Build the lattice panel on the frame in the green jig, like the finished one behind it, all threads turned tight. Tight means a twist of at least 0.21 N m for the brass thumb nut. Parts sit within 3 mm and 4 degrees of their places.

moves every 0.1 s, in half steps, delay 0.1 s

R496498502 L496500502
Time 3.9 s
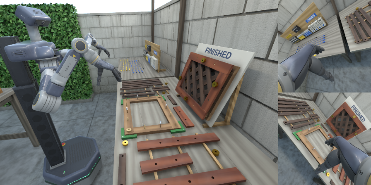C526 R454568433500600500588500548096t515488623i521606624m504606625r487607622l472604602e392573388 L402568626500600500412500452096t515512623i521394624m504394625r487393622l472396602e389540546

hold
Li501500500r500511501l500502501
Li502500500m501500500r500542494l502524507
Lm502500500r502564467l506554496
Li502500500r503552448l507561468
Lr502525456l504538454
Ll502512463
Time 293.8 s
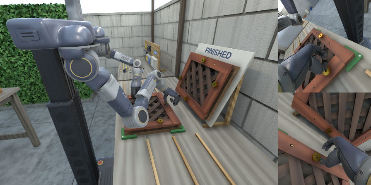C526 R547617448500600501599500512035t514524624i524574626m506574625r490540566l479539560e492589375 L488617485501600499515501599020t514462619i524426626m506426625r490460566l479461559e431544546

R511502547500494500500t502497500 L548506495502492499500t501526505
R529500538502494499500t505501501 L541506478501492497500t496529505e535504500
R540500522500494500500t506505501 L524508470501492497500t490530505
R540500496500494500500t504508500 L503508477501494497500t485528504
R533498475502494499500t500511499 L483506490501494497500t482525502
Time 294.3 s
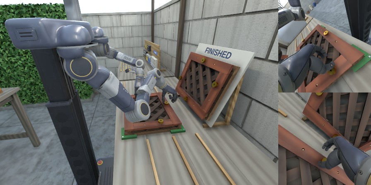C526 R549618458500600500598500519048t517511625i524574626m506574625r490540566l479539560e496585381 L494617481499600500507501600034t537476622i524426626m506426625r490460566l479461559e439545547

R513498460500494500500t496510499 L469506509501494497500t482522500
R492500451500494500500t492506499 L465506526501494497500t483518499
R472502460500492500500t490498500e477520462 L475504539501494497500t482516498
R460504478498492501500t490492501 L492502543499494498500t480509498
R461502506498492501500t493488502 L513500531500494500500t485500498
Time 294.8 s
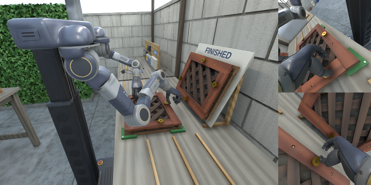C526 R552617450501600501597499525029t517530622i524574626m506574625r490540566l479539560e494588374 L488618484500600500500500600056t517497624i524426626m506426625r490460566l479461559e428544546

R469500524500492500500t497488502 L527498517500494500500t502486501
R484500518t501492501 L520498507t509483501
Rt504496500 Lt510486501
Rt504499500 Lt506492500
Rt504502500
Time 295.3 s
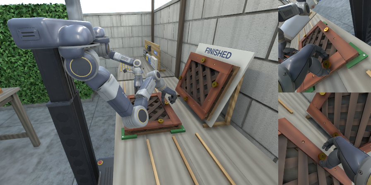C526 R545618453500600500596500529044t511515625i524574626m506574625r490540566l479539560e492589374 L492618489500600500496500600043t512485624i524426626m506426625r490460566l479461559e428545546

Rt503504500 Lt503495500
Lt503495500
Lt504494500
Rt502504500 Lt504493500
hold
Rt502504500 Lt504493500
Rt502505500 Lt504492499
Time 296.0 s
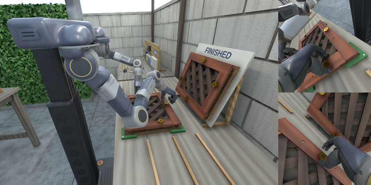C526 R545618453500600500596500529042t514517625i524574626m506574625r490540566l479539560e492589374 L493618489500600500497500600042t514483625i524426626m506426625r490460566l479461559e428545546

Rt502505499
R501498497 Lt503492499
Rt502505499 Lt503492499
R502498504500498500500t502506499 L502500490t503491499e510498502
R507498521500494500500 L517500480500496500500e528498504
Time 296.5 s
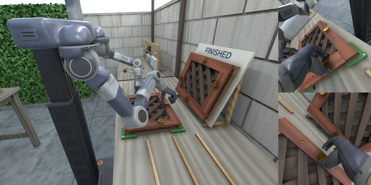C526 R545618453500600500596500529042t515517624i524574626m506574625r490540566l479539560e492589374 L492618489500600500497500600041t515483625i524426626m506426625r490460566l479461559e428545546

R515496535502490499500 L528498469500492500500
R529496531502488499500t503509500 L522498460500490500500t499486498
R534498514500486500500t501511499 L507500456498490501500t499482498
R530498489499486498500t499510499 L484498461498492501500t503483498
R520496470501486497500t497505499 L465498478500492500500t505490498
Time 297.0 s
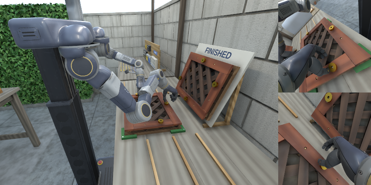C526 R550618460499600500592500539038t519521624i524574626m506574625r490540566l479539560e497585378 L498618483500600500490500599038t513479624i524426626m506426625r490460566l479461559e435545546

R501498462502486499500t496500500 L457498501499490498500t501502500
R489500463500486500500t497497501 L461498516499490498500t499508501
R477502471498488501500t497493502 L478500529500490500500t498510502
R467502484500488500500t498490502 L496500532501492502500e478492499
R465502504500486500500t499489501 L516500528500492500500t498507501e503494501
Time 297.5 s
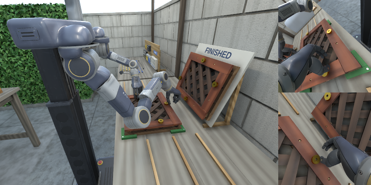C526 R551617452500600500587499550031t514528623i524574626m506574625r490540566l479539560e494588371 L489618484500600500481500598034t517475623i524426626m506426625r490460566l479461559e423544545

R471500523500486500500t501492501 L534500518500490500500t497506501
R483498537500486500500t502495500 L545500503502490499500t495505500
R498498542500488500500 L544500486502492499500t492501500
R514498538501488502500t504503500 L535498470499492498500t492495499
R526498521502486499500t504508500e528476510 L517498463499492498500t495490499
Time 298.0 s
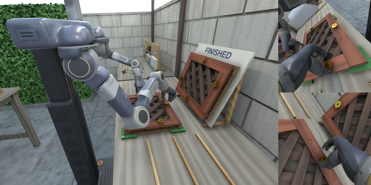C526 R545618458500600500580500561049t513510625i524574626m506574625r490540566l479539560e494588372 L496618487500600501473499596050t516491625i524426626m506426625r490460566l479461559e427544546

R532496499501486497500t501510499 L493496462500492500500t500488499
R529492481502484499500t497511499 L472496470500492500500t503489500
R522484475500474500500t492509499 L458498488498492501500t507491500
R510476472499470498500t490503500 L455500506500490500500t510497501
R486474467502480499500t491498500 L466500523500490500500t511504501
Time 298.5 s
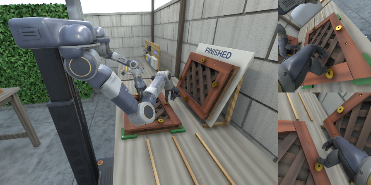C526 R551616460500600500568500573034t521525624i524574626m506574625r490540566l479539560e500583372 L495618481500600500466500594032t507473623i524426626m506426625r490460566l479461559e426544546

R468480466t497497501 L484500533500490500500t508508502e467488494
R461492469t500496501 L506502534501490502500t504510502
R464504476 L528502525500492500500t499507501
R477518488t502498500 L543500508500492500500t496505500
R490526496498500501500 L544498490500492500500t493501500
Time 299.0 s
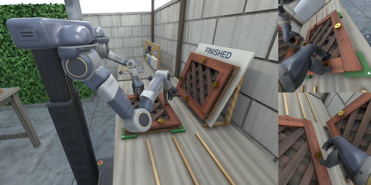C526 R544613452500600501561499579039t514520625i524574626m506574625r490540566l479539560e494588365 L493618488500600500457500590040t521481625i524426626m506426625r490460566l479461559e419543545

R497522499 L537498475500492500500t492495499
R500512500 L522496465499490498500t494489499
L497496462499490498500t499487499
L477494466500490500500t502489499e494490502
L470484476500482500500t505492500e483480501
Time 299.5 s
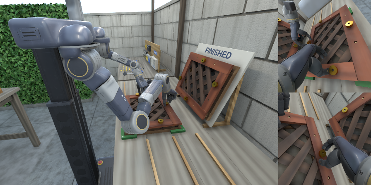C526 R543618452500600500561500579040t515519624i524574626m506574625r490540566l479539560e492589365 L500618484500600500450500586042t509483624i524426626m506426625r490460566l479461559e426544546

L471476493500478500500t507497500
L472476516t504502501
L473482533t502504501
L480492541500500500500t500505501
L489504540
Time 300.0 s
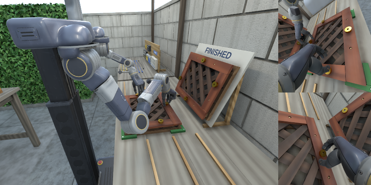C526 R543618452500600500561500579040t515519624i524574626m506574625r490540566l479539560e492589365 L493613485500600500440500580036t515477624i524426626m506426625r490460566l479461559e416538545

L495516524t500502500
L499524509
L500520500
L501512497
hold
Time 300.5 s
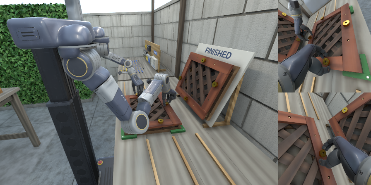C526 R543618452500600500561500579040t515519624i524574626m506574625r490540566l479539560e492589365 L492617491500600500440500580039t515481624i524426626m506426625r490460566l479461559e412540543

hold
R497500499t500502500i500498500m500499501
R498500501t500505500i500494500m500496501
Rt500505500m500495500
Rt500505500i500494500m500494500
Rt500504500i500494500m500494500
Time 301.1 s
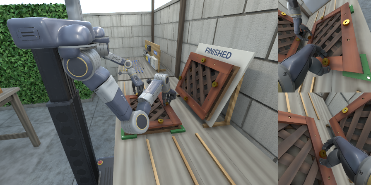C526 R543618452500600500561500579032t515523624i524569626m506571626r490540566l479539560e492589365 L492618491500600500440500580039t515481624i524426626m506426625r490460566l479461559e412540543

Rt500504500i500494500m500495500
Rt500504500i500499500m500494500
R497498497500506500500t500505500m500494500
R497498497500532500500t500505499i499494499m500497499
R498500496500558500500t501516495i499488497m500493496r500500498l500500498
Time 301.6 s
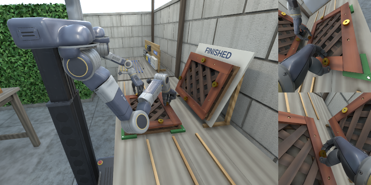C526 R543618452500600500563500578023t515527625i524567626m506564626r490540566l479539560e492589365 L492618491500600500440500580039t515481624i524426626m506426625r490460566l479461559e412540543

R498500496500570500500t503523492i498484495m500489494r500500497e495506528
R498498496500574500500t504526491i498484495m499488494l501500497 Le506494504
R498498496499574498500t504520493i497487496m499490496r500500497
R498498496499572498500r500500497l501501498
R497498499500572500500i497487496m500492497l500500498 L498498496
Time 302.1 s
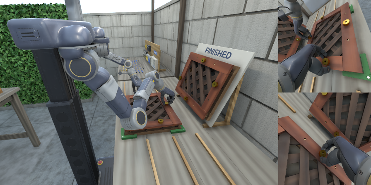C526 R543618452500600500597500525019t514529624i525565626m506562625r490540563l479540557e491590374 L492618491500600500440500580039t515481624i524426626m506426625r490460566l479461559e413540544

R497498499500574500500t503521493r500500497l500500498
R499498498500574500500l500500498
R499498498502568499500
R499496498502540499500t503523492i498486495m500492496r500501498l500501498
R499496498500514500500t504526491i498485495m500490496r500501498l500501498
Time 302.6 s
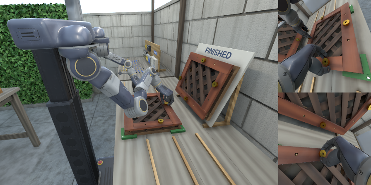C526 R543618452500600500591500458020t514528624i524564626m506562625r490540559l479540554e493585390 L492618491500600500440500580039t515481624i524426626m506426625r490460566l479461559e413540544

Rt504524492i498486495m500491496l500501498
Rt505523492m500492496r500501499
Rt504519494i498489497m500493497 Lt500495500i500505500m500504500
Rt501507498i499496499m500498499 Li500506500
Rt500499500i500501500m500501500r500499501l500500501 Lt500495500i500506500m500504500
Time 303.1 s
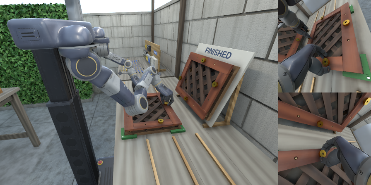C526 R543618452500600500588500453020t514528624i525564626m506562625r490541557l478541551e493584392 L492618491500600500440500580038t515480624i524427626m506427625r490460566l479461559e413540544

R499498498t500498500i500502500m500502500 Lt500495500i500506500m500504500
Rt500497500i500503500m500503500 Lt500496500i500506500m500504500
Rt500497500i500504500m500504500 Lt500496500i500506500m500504501
Rt501493500i499507500m500508500r500500503l501498502 Lt500501500i500506500m500504501
Rt501496500m500507500r500500504l500499503 Lt500498499i500502499m501500500
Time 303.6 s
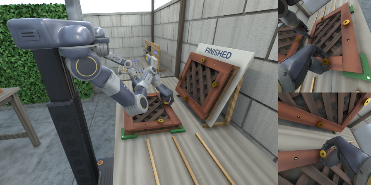C526 R543617452501600500588500453027t514524624i525567626m506565625r490540558l478541552e493584392 L492618491500600500440500580025t515474625i524436626m506433625r490460566l479461559e413540544

Rr500499504 Lt501486496i499507497m500505497r500500499l500499499
Rr500500502l500500502 L498500501t502474492i498511496m499509495r500500497l500500498
R497498499500492500500r500500502 Lt503467488i497516494m499514494l500500497
R499500498500458500500r500500502l501500502e501510461 Lt503469488r500500497l501500497
R501500497500420500500r500500502 Li497517494r500500497
